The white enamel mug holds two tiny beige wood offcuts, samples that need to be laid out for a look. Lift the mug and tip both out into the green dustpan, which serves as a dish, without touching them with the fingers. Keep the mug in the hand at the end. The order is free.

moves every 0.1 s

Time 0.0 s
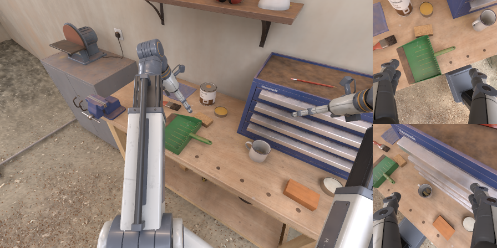C546 R612603362489580559599505512126t500425646i512574647m488574647e605566307 L491615395532593521557499418126t500575645i512426647m488426647e473570360

R500499499 L500499499
L501501501502499499500
L504506504504498497500
L509514510507497494500
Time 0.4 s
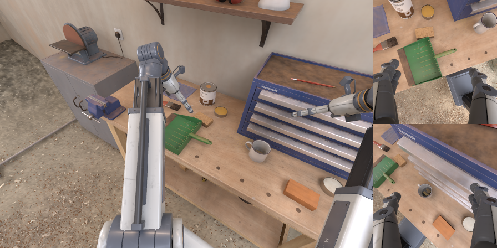C546 R612603362489580559599505512126t500425646i512574647m488574647e605566307 L492617397534591525559500419126t500575645i512426647m488426647e473572359

L515522517511495490500
L520527522514494487500
L522528524515493486500
L524529524515493486500
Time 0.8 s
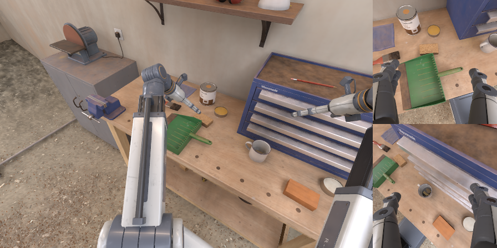C546 R612603362489580559599505512126t500425646i512574647m488574647e605566307 L501628407546578543566503425126t500575645i512426647m488426647e474586356

L525530524515493486500
L526531524515493486500
L527531525515492486500
L528530524514491487500
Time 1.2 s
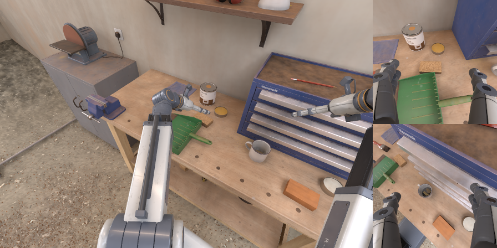C546 R612603362489580559599505512126t500425646i512574647m488574647e605566307 L511641417553558562574504433126t500575645i512426647m488426647e478605354

L528530522514490488500
L527528518514488489500
L526525514514486491500
L524520510513485493500
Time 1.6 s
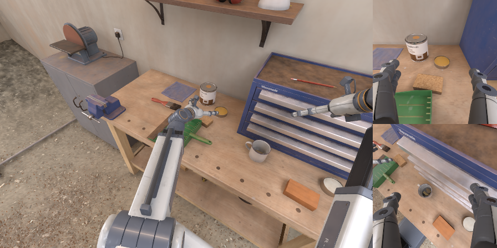C546 R612603362489580559599505512126t500425646i512574647m488574647e605566307 L522651425548537580585505447126t500575645i512426647m488426647e488623352

L523517505512484494500
L520513500510483495500
L518510495509483497500
L516507490507483498500
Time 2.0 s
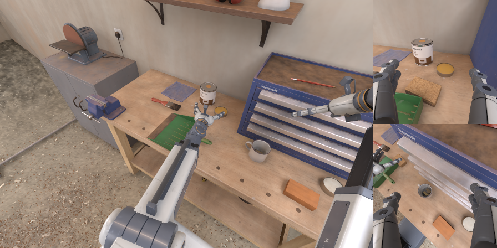C546 R612603362489580559599505512126t500425646i512574647m488574647e605566307 L530657425529523593595505469126t500575645i512426647m488426647e502635346

L515507483506482499500
L515508475504480500500
L517508466502479501500
L519507458500479502500
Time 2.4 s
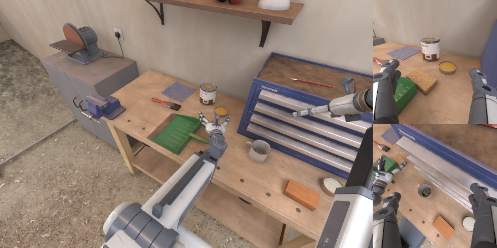C546 R612603362489580559599505512126t500425646i512574647m488574647e605566307 L536660415503519598600506496126t500575645i512426647m488426647e518640336

L521505451498481502500
L523502448496484502500t500499500i500501500m500501500
L526498447495488501500t500492503i500507502m500507502
L529495449496491499500t500496500i500504500m500504500
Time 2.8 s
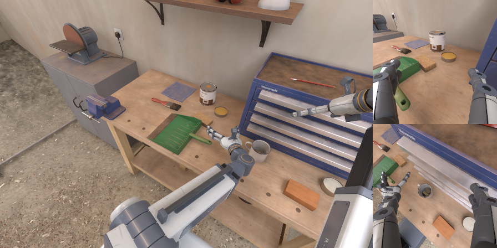C546 R612603362489580559599505512126t500425646i512574647m488574647e605566307 L546662393483524595598509516125t500571647i512429647m488429647e536640321

L533492452496494498500t500488504i500509503m500509503
L538491457496497497500t500503498i500498499m500498499
L544492462497500496500t500498500i500502500m500502500
L548493467498502496500t500487502i500511502m500511502
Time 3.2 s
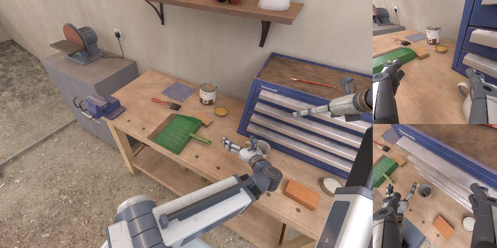C546 R612603362489580559599505512126t500425646i512574647m488574647e605566307 L559660378480529594598506519120t500569647i512432648m488432648e550636309

L551495471498502496500t500498499i500502499m500502499
L553497475498503496500t500495501i500504501m500504501
L552501480498503496500t500508497i500494498m500494498
L546502484498503497500t500501498i500500498m500500498
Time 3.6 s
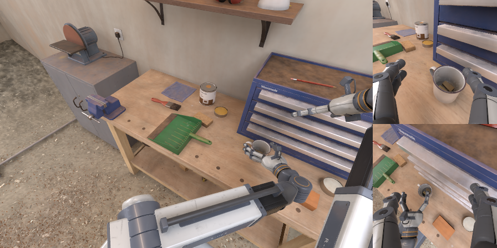C546 R612603362489580559599505512126t500425646i512574647m488574647e605566307 L581660367485533593599502515110t500563648i512437648m488437648e566634302

L533502489499503498500t500500498
L520501493i500502499m500502499
Lt500493501i500503501m500503501
L502499499t500500499i500501500m500501500
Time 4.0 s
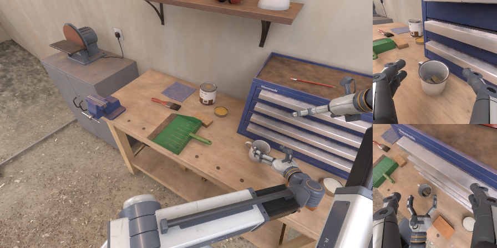C546 R612603362489580559599505512126t500425646i512574647m488574647e605566307 L591661364488534593599500513106t500561646i512438647m488438647e574635300

Lt500496501i500504501m500504501
Lt500491501i500509501m500509501
Lt500502500i500499500m500499500
Li500497499m500497499
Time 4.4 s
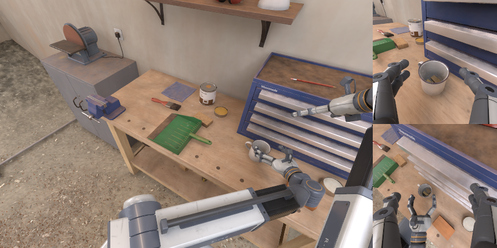C546 R612603362489580559599505512126t500425646i512574647m488574647e605566307 L591660364488534593599500513099t500558647i512442648m488442648e574635300

hold
L498498500t500503499
hold
hold
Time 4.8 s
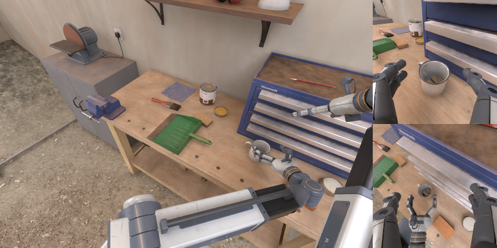C546 R612603362489580559599505512126t500425646i512574647m488574647e605566307 L590660365488534593599500513107t500563646i512438647m488438647e574635300

hold
L498509502
L498521505t500498500
L497533511t500492501i500505501m500505501
L496538517t500495500i500503500m500503500
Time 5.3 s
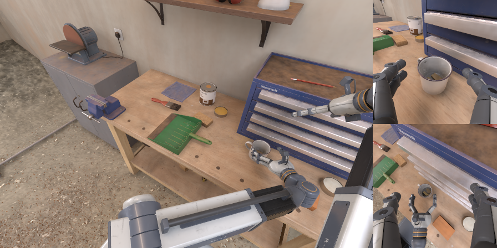C546 R612603362489580559599505512126t500425646i512574647m488574647e605566307 L590668367488534593599500513105t500561646i512439647m488439647e574641302

L495535521i500505500m500505500
L496527520t500501500i500501500m500501500
L497517516t500492501i500507501m500507501
L498510511t500498500i500504500m500504500
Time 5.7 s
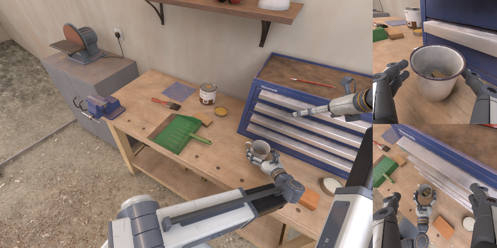C546 R612603362489580559599505512126t500425646i512574647m488574647e605566307 L589680375488534593599500513097t500557646i512443647m488443647e574651308

Lt500498500
L499500501t500500499i500502499m500502499
Lt500496500i500504500m500504500
Lt500488500i500509500m500509500
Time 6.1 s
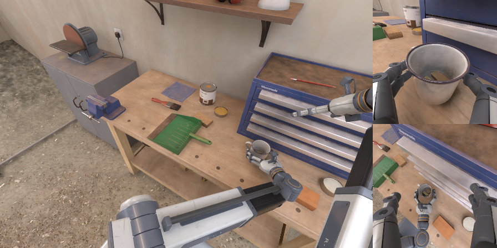C546 R612603362489580559599505512126t500425646i512574647m488574647e605566307 L588681376488534593599500513088t500553646i512448647m488448647e574652310

Lt500497500i500505500m500505500
Lt500503500i500504500m500504500
Lt500503500i500501500m500501500
Lt500492500i500508500m500508500
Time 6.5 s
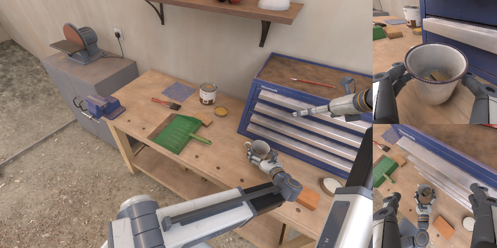C546 R612603362489580559599505512126t500425646i512574647m488574647e605566307 L588681376488534593599500513081t500552646i512453647m488453647e574652310

Lt500479498i500516499m500516499
Lt500476497i500518498m500519498
Li500517498
L499495499t500476497i500520498m500520498
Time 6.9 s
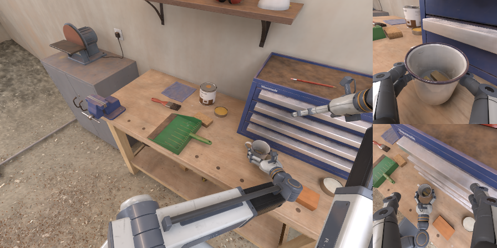C546 R612603362489580559599505512126t500425646i512574647m488574647e605566307 L588681376488534593599500513074t500547646i512456647m488456647e574652310

L499488498
L500479494
L501471490
L501469488
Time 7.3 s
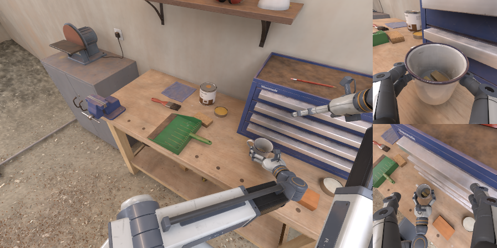C546 R612603362489580559599505512126t500425646i512574647m488574647e605566307 L589673374488534593599500513074t500547646i512457647m488456647e573646308

L500474490
L500484493
L500492496
hold
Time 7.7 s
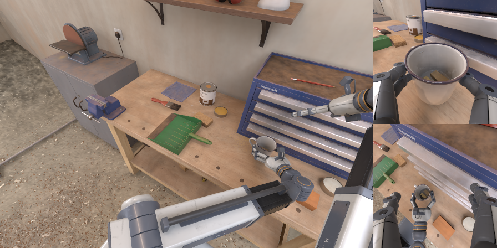C546 R612603362489580559599505512126t500425646i512574647m488574647e605566307 L589668371488534593599500513074t500547646i512457647m488456647e573641305

hold
hold
L492494502500498500500
L484488505499495500500
L469480510499492500500
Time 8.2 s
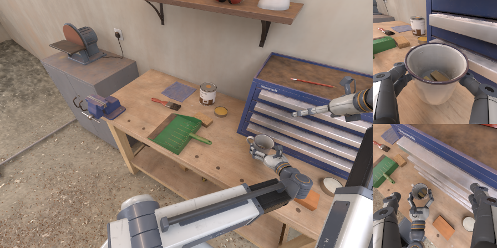C546 R612603362489580559599505512126t500425646i512574647m488574647e605566307 L585665373484535592599500517074t500547646i512457647m488456647e572639306

L457477514499490499500
L448478517499488499500
L447481518499488499500
L446484518499488500500
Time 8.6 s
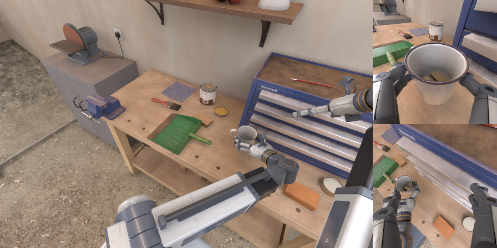C546 R612603362489580559599505512126t500425646i512574647m488574647e605566307 L564657380470537588595499532074t500547646i512457647m488456647e562631313

L446487518498489501500
L445490518496490504500
L445491518495492507500
L445493518494493509500
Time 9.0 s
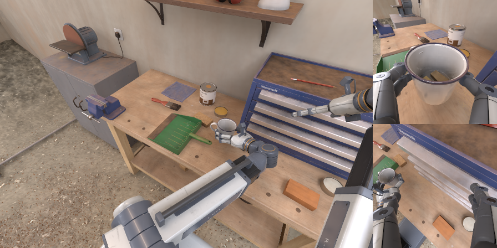C546 R612603362489580559599505512126t500425646i512574647m488574647e605566307 L542653387457539581590508544074t500547646i512457647m488456647e549627321

L445495518493493510500
L445496518493493510500
L445497519493494509500
L445498519492494508500
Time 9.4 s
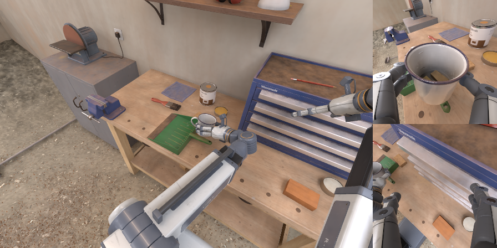C546 R612603362489580559599505512126t500425646i512574647m488574647e605566307 L519653395445541573583524550074t500547646i512457647m488456647e537625330

L445499518492493508500
L445500518491493508500
L445502518491494508500
L445503518491494507500
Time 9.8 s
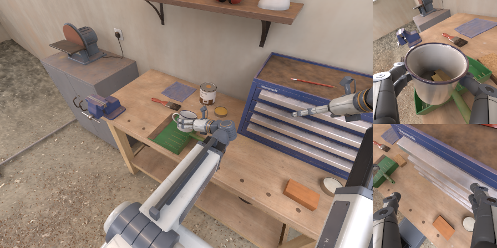C546 R612603362489580559599505512126t500425646i512574647m488574647e605566307 L496654402434543562575540553074t500548646i512457647m488456647e525624341

L445504518491494506500
L447505518490494506500
L450507516490496507500
L463506512489499508500
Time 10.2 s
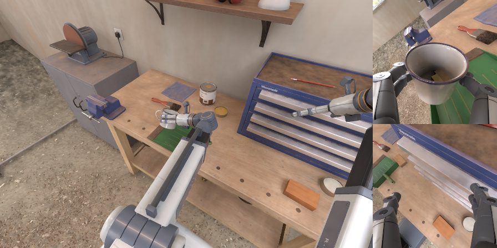C546 R612603362489580559599505512126t500425646i512574647m488574647e605566307 L475657409426545551568553551074t500548646i512457647m488456647e512626353

L476504507488502508500
L490501503491503505500
L497499500
hold
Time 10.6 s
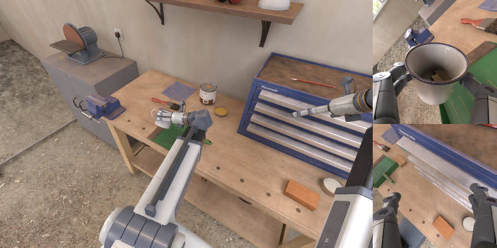C546 R612603362489580559599505512126t500425646i512574647m488574647e605566307 L471658411425546548566562543074t500548646i512457647m488456647e509627357

hold
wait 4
L501498498
hold
hold
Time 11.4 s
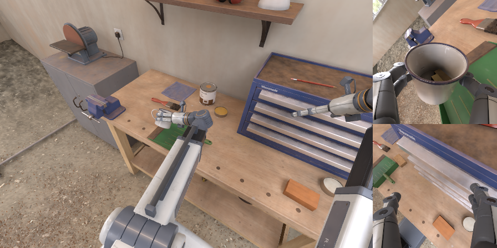C546 R612603362489580559599505512126t500425646i512574647m488574647e605566307 L472658410425546548566562543074t500548646i512457647m488456647e509627357

hold
L499499499493504505500
L499499499485509510500
L500499499477514515500
L500498499473516518500
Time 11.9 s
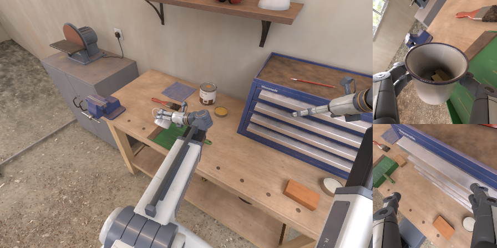C546 R612603362489580559599505512126t500425646i512574647m488574647e605566307 L471658410425545548561576523074t500548646i512457647m488456647e509627357

L500498499471518519500
L500498499470518519500
L500498499470518519500
L500500499471517519500
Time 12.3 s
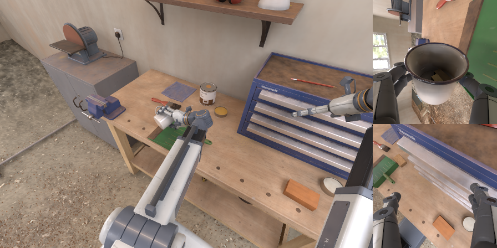C546 R612603362489580559599505512126t500425646i512574647m488574647e605566307 L472658410425546548538589475074t500548646i512457647m488456647e509627357

L500507499476515516500
L500515499481512512500
L499518499484510510500
L499517499485509510500
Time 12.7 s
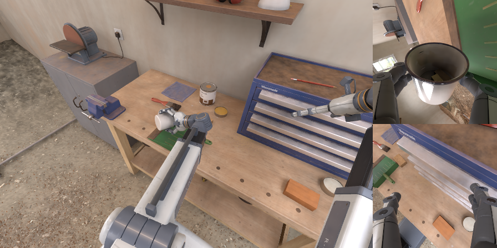C546 R612603362489580559599505512126t500425646i512574647m488574647e605566307 L472663410425546548514582445074t500548646i512457647m488456647e509631357

L500510499486508509500
L500503499487508508500
L500498499487508508500
L500498499487508508500
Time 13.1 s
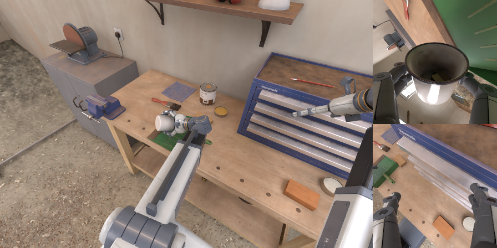C546 R612603362489580559599505512126t500425646i512574647m488574647e605566307 L471666410425546548497570429074t500548646i512457647m488456647e509633357

L500498499487507509500
L500499499488508509500
L500499499488508508500
L499498499488507508500
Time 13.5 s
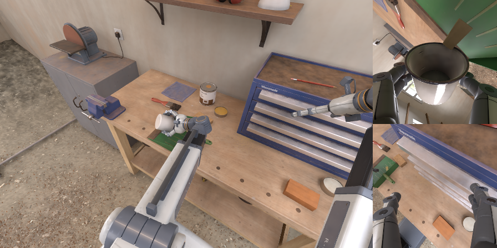C546 R612603362489580559599505512126t500425646i512574647m488574647e605566307 L472666410425545549483558420074t500548646i512457647m488456647e509633357

L499498499492504505500
hold
L500498499
hold
hold
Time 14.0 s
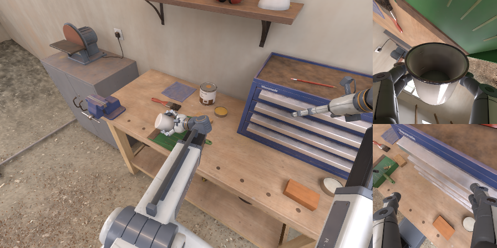C546 R612603362489580559599505512126t500425646i512574647m488574647e605566307 L471666410425546548476549416074t500548646i512457647m488456647e509633357

L500488499506497496500
L500476499512493492500
L500462499515491490500
L499456499516490490500
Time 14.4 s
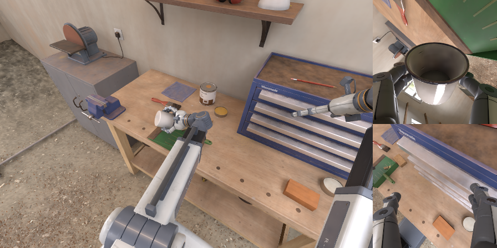C546 R612603362489580559599505512126t500425646i512574647m488574647e605566307 L472660410425546548485558420074t500548646i512457647m488456647e509627357

L499460499516490491500
L499471499516490491500
L500485499518490490500
L500494500522488488500
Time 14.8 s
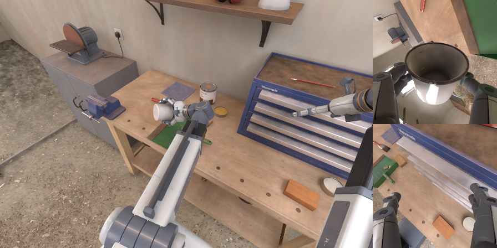C546 R612603362489580559599505512126t500425646i512574647m488574647e605566307 L471646410425545548504576435074t500548646i512457647m488456647e509618357

L500499499530484484500
L500499499536481480500
L500499499540479478500
L500498499540479477500
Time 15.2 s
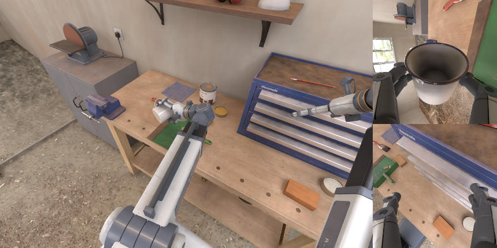C546 R612603362489580559599505512126t500425646i512574647m488574647e605566307 L471646410424542549539591484074t500548646i512457647m488456647e509619356

L500498499541479476500
L500499499541480476500
L500499499541480476500
L500499499541480476500
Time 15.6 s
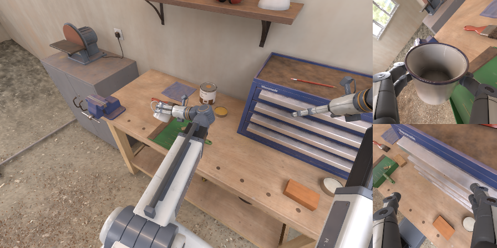C546 R612603362489580559599505512126t500425646i512574647m488574647e605566307 L472646410423539550562564545074t500548646i512457647m488456647e510621356

L500499499542481476500
L500499499540482477500
L500498499532486482500
L500498499521491489500
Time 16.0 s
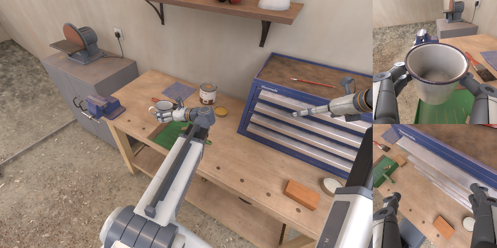C546 R612603362489580559599505512126t500425646i512574647m488574647e605566307 L472646410422536551558515580074t500548646i512457647m488456647e511622355

L499499499511496495500
hold
hold
L500498499
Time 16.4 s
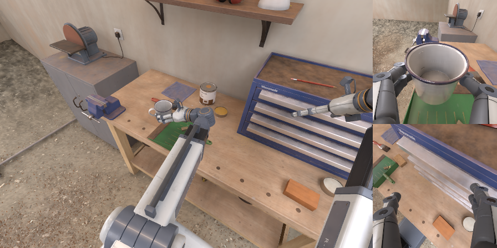C546 R612603362489580559599505512126t500425646i512574647m488574647e605566307 L471646410421534551554500584074t500548646i512457647m488456647e511623355

hold
hold
hold
hold
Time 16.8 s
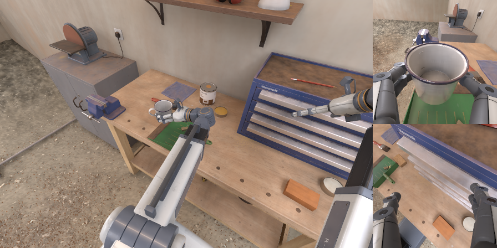C546 R612603362489580559599505512126t500425646i512574647m488574647e605566307 L472646410421534551554500584074t500548646i512457647m488456647e511623355

hold
hold
hold
hold
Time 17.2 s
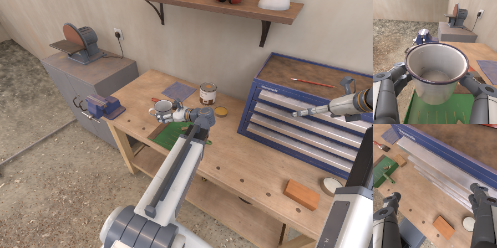C546 R612603362489580559599505512126t500425646i512574647m488574647e605566307 L472646410421534551554500584074t500548646i512457647m488456647e511623355

done
